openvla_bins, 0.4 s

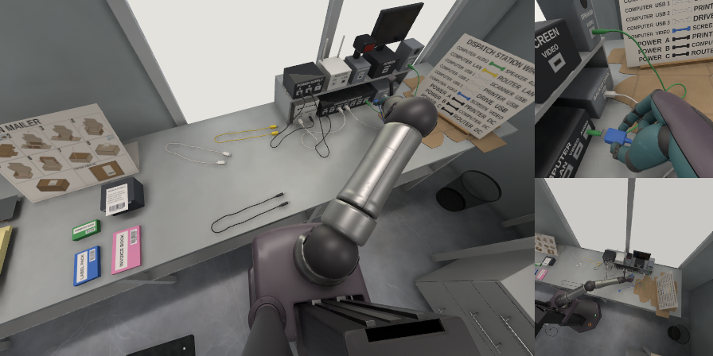R 541 -365 940, -20 -24 95, 96 -25 14, 7, tips 16 31 124, 15 62 125, 7 45 63, -10 43 56, -22 42 51. Base. Head -6 61. Camera 752, 0 -49 -87

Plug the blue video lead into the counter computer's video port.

116 118 170 124 128 126 0 128 132 127 128 125 127 128 128 128 128 128 128 128 128 128 128 128 128 128 128
